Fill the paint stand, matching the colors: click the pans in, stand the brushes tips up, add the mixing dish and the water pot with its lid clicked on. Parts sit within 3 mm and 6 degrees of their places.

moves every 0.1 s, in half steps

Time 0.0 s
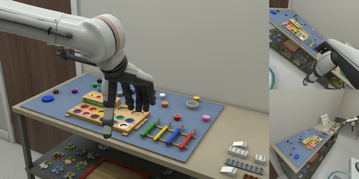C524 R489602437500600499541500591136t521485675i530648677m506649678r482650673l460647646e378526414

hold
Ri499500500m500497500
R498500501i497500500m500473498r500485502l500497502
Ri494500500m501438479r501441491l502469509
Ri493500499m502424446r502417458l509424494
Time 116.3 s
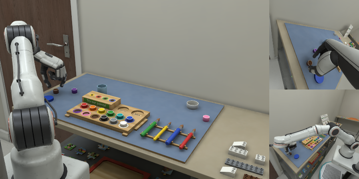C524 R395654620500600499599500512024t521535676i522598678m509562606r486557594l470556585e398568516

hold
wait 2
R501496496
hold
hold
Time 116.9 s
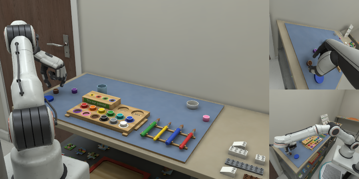C524 R395653620500600500599500513024t521535676i522598678m509562606r486557594l470556585e398568516

hold
R503506497
R503512497500498500500
R501518496
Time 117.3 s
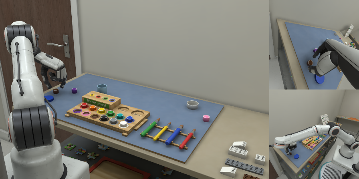C524 R395656620500600499599500513024t521535676i522598678m509562606r486557594l470556585e398568516

R501518498502500499500
R501518498
R501516498t500502500i500498500
R501510498t500504500i500496500
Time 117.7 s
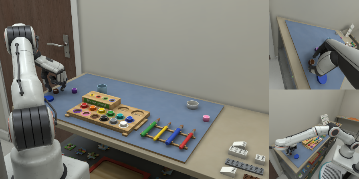C524 R395660620500600500599500513024t521535676i522598678m509562606r486557594l470556585e397569516

Rt500504500i500496500
R501498498t500504500i500496500
Rt500504500i500496500
Rt500504500i500495500
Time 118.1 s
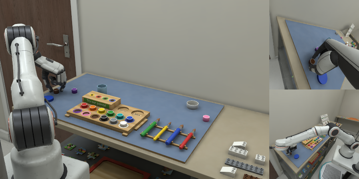C524 R395660620500600500599500513015t522541676i522592678m509562606r486557594l470556585e397569517

Rt500504500i500495500
Rt500504500i500495500
Rt500502499i500497499m500500499
Rt501507498i501493498m500500496r500501497l500500497
R501492496t501512496i502488496m500499495r500500496l501500496
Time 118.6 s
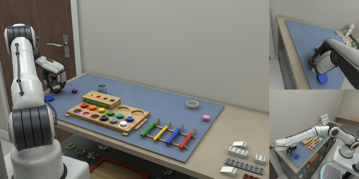C524 R395660620500600500599500513012t522543676i522589678m509562603r486557592l469556583e397569517

R504484493t501513496i502488496m500500495r500500496l501501496
R513472482t501513497i502487497m500500495r500500496l501501496
R526464467m500500496r500500496l501501496
R545460447m500500496r500501496
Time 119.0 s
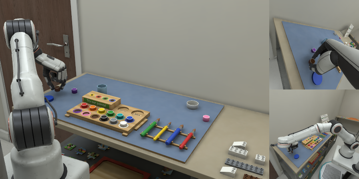C524 R399654615500600500599500513011t522544676i523589678m509562597r486557587l470557578e399563513

R560458428i501487496m500500496r500501496l500501497
R568464418m500500496r500501496l500501497
R569470415m500500496r500501496l500501497
R571478415m500500496r500501497l500501497
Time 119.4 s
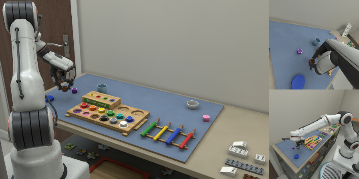C524 R412648600500600501599500513011t522543676i522589678m510562593r486558582l469558575e408545498

R569482415
R571486415m500501498r499502498l500501498
R571488415
R573490414
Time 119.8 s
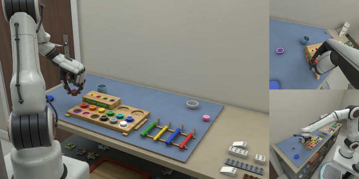C524 R429645579499600501599501514011t522543676i522589678m510563590r486560580l469559572e416534481

R569494415
R571498415
R571502415
R573508414
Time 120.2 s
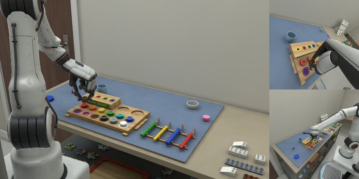C524 R445646561499600501599501514011t522543676i522589678m510563590r485560580l469559572e421529465

R568514420
R556520436
R540524453
R521522473
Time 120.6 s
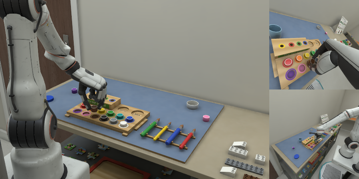C524 R456651548499600500599501513011t522543676i522589678m510563590r485560580l469559572e424527454

R511520486
R505512494
R502506499
hold
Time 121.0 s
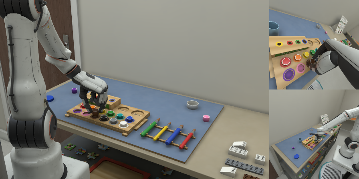C524 R456653547500600500599500513011t522543676i522589678m510563590r485560580l469559572e424527455

hold
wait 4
R500500500
hold
hold
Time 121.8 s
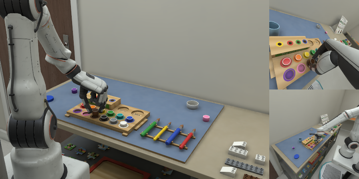C524 R456653547500600500599500513011t522543676i522589678m510563590r485560580l469559572e424527456

hold
R499502498
R497506497
R497508497t500513496r500501499
R499508496
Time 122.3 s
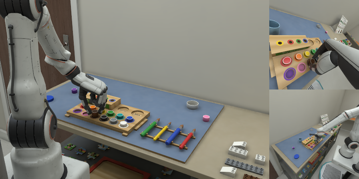C524 R456655547500600500599500513011t521543676i522589678m510563590r486561579l469559572e424527456

R499506498
R499506498t500510498i501491497
R502504499t500503499i500497499
R502502499t500499500i500501500
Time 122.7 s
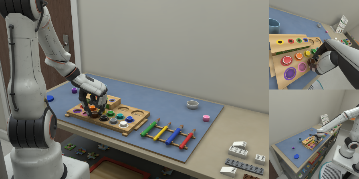C524 R456656547500600500599500513012t521543676i522589678m510563590r486561579l469559572e424527457

R501500498t500499500i500501500
Rt501498500i500502500
Ri500502500
Rt500497500i500503500
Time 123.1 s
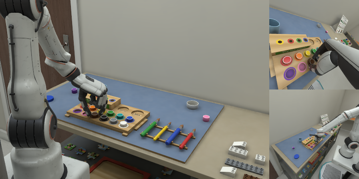C524 R456656547500600500599500513016t522540676i522592678m510563590r486561579l469559572e424527457

Rt500498500m500500503r500499502l500499502
Rr500498506l500499504
R500490500i500501500m499498510r500498505l501497508
R500482500t500498500i500502500m499499506r500498509l501498505
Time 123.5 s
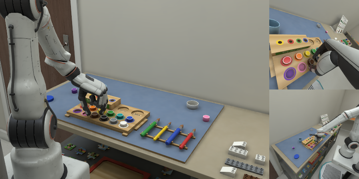C524 R456655547500600500599500513018t521539676i522595678m509562597r486558585l469557578e424527457

R504480499499500502500
R506484500500500506500t500502501i500497500m500500508r500499508l501499506
R506488500499500511500t500504501i500495500
R506490500498500513500t500505500i500495500
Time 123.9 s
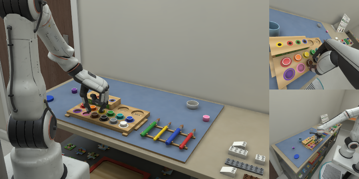C524 R456652547494600499599506513015t521540677i522593678m509561605r486557594l470555584e424527454

R504492499498500509500t500506500i500494500
Rt500505500i500495500
Rt500505500i500494500
R502502499t500505500i500494500
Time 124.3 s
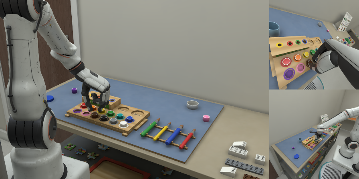C524 R456651547492600499599508513006t522547677i522586678m509561606r486557594l470555585e424527453

R502504499t500505500i501494500
Rt500505500i501494500
R499504498t500501499i500498499
R499508498t500505498i501494498m500500499r500500498l500500499
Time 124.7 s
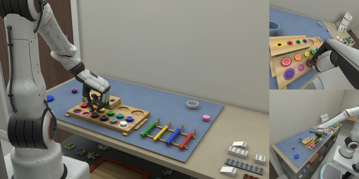C524 R456652547492600498599508513000t522551676i523580678m509561606r486557594l470555585e424527454

R501512498t500502500i500499500m500501500r500500499l501500500
R501514498t500502500i500498500m500500499
R501516498t500506498i500494498m500500496r500501497l500501497
R499524496501500502500t500504499i501495499r500500496l500500496
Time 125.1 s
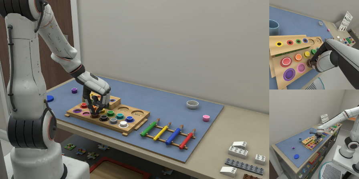C524 R457654547492600499599508513000t521552676i523576677m509562603r486558591l470556582e424527456

R499524496t501506498i501495499m500500495r500500496l500500496
R497528497t501509498i501496499m500500495r500500496l501501497
Rt501510497i501496498r500501496l501501497
R495530497t501512496i501495498m500500496r500501496l500501497
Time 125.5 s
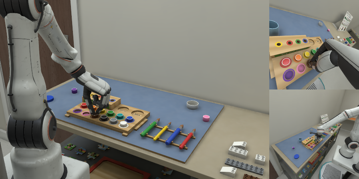C524 R457655547492600500599508513000t521550677i524575676m509562597r486558586l470557578e424527456

Rt501513496i501494498m500500496r500501497l500501497
R495528497t501514496i501493498m500500496r499501497l500501497
R495524497
R499506498t501507497i500500499m500500501r500500501l501500501
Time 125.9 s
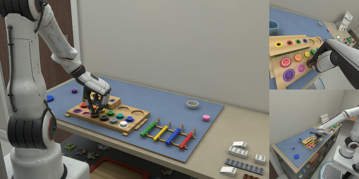C524 R457654547492600500599508513000t521550677i524575677m509562593r486558583l469558575e424527456

R508486498t500494499i498513501m500501505r500499506l501498506
R530470497t500485500i498522502m500500506r500499505l500499504
R554462499t500483501i498521502
R579470500500500500500m500500503r500500503l500500502
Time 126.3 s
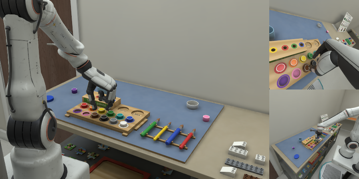C524 R465649547491600499599509513022t521536677i522596678m509562599r486557588l469557579e425527453

R598474501t500497500m499500503
R608478498501498498500m499500503r500500503l500500502
R608484498501498496500m500500503r500500503l500500502
R610486499500498494500m500500503l501500502
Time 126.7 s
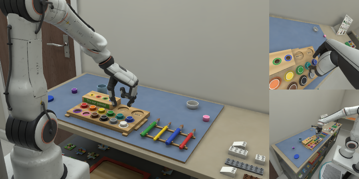C524 R489645547492600499599509515024t521535677i522599678m509562603r486557593l469556582e427527455

R610490499r500500502
R610492499502498493500m500500502l501499501
R610494499l500499501
R608496498502500493500
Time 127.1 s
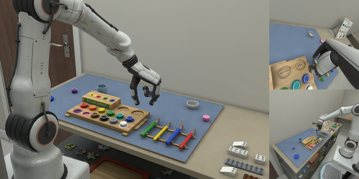C524 R510643547493600499598507517024t521535677i522599678m509562605r486557594l470556584e434528461

R610498499502498493500
R606498500
R610500499500498494500
R610504499502498493500
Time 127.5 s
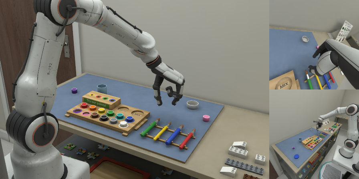C524 R538643547496600499598504519024t521535677i522599678m509562605r486557594l469555584e444532468

R606506500502500493500
R608508500502500493500
R608510500
R606516498501498496500
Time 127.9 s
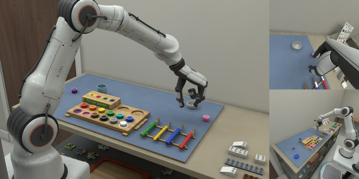C524 R562646547498600499598503519024t521535677i522599678m509562605r486557594l469555584e457538474

R602520500500498494500
R585524500
R558524500
R533522499
